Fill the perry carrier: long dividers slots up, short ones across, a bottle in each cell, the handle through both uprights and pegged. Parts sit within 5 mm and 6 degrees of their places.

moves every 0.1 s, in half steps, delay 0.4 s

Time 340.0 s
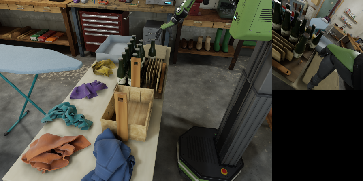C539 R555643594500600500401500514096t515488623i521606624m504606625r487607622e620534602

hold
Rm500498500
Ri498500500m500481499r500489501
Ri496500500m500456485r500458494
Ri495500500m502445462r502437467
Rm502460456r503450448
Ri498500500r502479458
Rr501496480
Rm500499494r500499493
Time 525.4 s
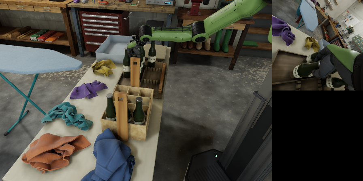C539 R498641514516597518425500567027t515525624i524567626m506567626r490541566e584591490

Rt503529490i498487495m499489494r500500497
hold
Rt503528490i498485495m500487494r500500497
Rr500500497
Rt503528490i497484495
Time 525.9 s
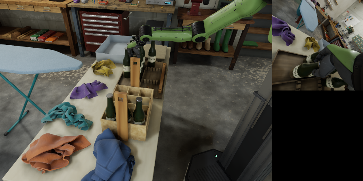C539 R498641514516597518425500567023t515526624i524564626m506563626r490541566e584591490

Rr500500497
R499496499
R499488499500502500500
R499478499500504500500r500501498
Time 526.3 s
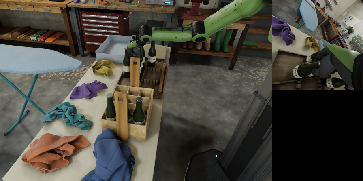C539 R498641514516597518425500567021t515527624i525564626m507563625r490541561e584591490

R497462497500506500500t503531488i497483494m499485493r500501498
R497454492500506500500r500501498
R490446481500500500500r500501499
R483446466499492499500r500501499
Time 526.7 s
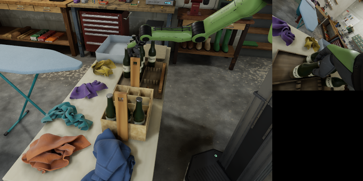C539 R498641514516597518426500567021t515527624i524563626m507563625r490541559e584591490

R473446449499482499500
R465448434499472499500
R462446426499468499500
R462446420500466500500
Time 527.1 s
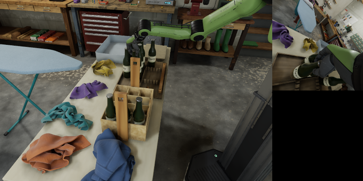C539 R497632511517597517427500568021t515527624i524563626m507563625r490542556e582589490

R464448417500466500500
R466452415499466501500
R467460414499466501500
R468468410500464500500
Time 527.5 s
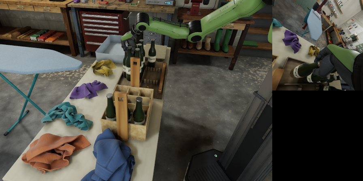C539 R490622498514597520415502553021t515527624i524563626m507563625r490543556e577588485

R472478405500464500500
R475486402500466500500
R479492401497466500500
R479496401499466501500
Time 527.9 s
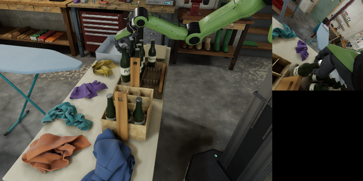C539 R482613481508597522405501530021t515527624i524563626m507563625r490543556e572588477

R482500400500466500500
R483502399500466500500
R486502407499470501500
R490502418500474503500
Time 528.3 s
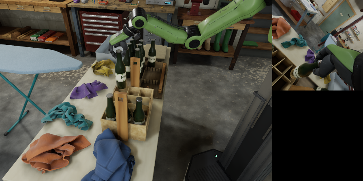C539 R477611461503597523400502505021t515527624i524563626m507563625r490543556e568588465

R493500432500478503500
R496500445500480503500
R498498458501486501500
R498496466501490501500
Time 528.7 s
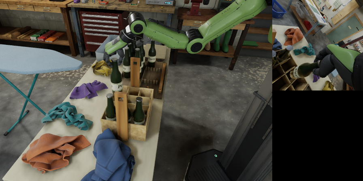C539 R474613441497597523402501482021t515527624i524563626m507563625r490543556e566588453

R499496477499494501500
R501498484499496501500
R501496493
hold
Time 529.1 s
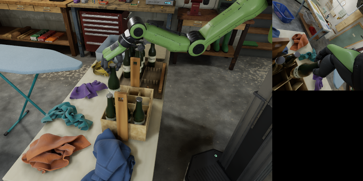C539 R473613431493597523405500469021t515527624i524563626m507563625r490543556e566588446

hold
hold
hold
R503494500
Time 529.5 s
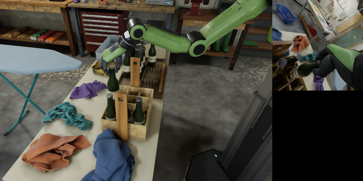C539 R472614428492597523406500467021t515527624i524563626m507563625r490543556e566588445

hold
R504494501
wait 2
R504496496500498500500
R504498493501496499500
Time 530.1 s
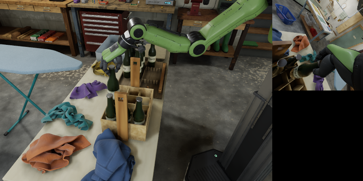C539 R472613428492597523406500467021t515527624i524563626m507563625r490543556e566588445

R504502493
R503502497
R501506499
R501508499t504531488i497482493m499486494r500501500
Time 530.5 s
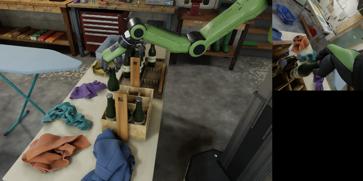C539 R473613428492597523406500467021t515527624i524563626m507563625r490543556e566588445

R503512500
R503516500
R503522500
R503530500
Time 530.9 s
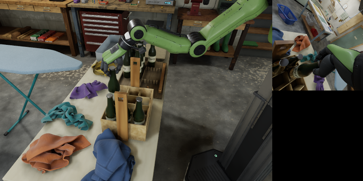C539 R473615427492597523406501465021t515527624i524563626m507563625r490543556e566588444

R503542500500498500500
R503552500
R501558499
R501558499499498501500
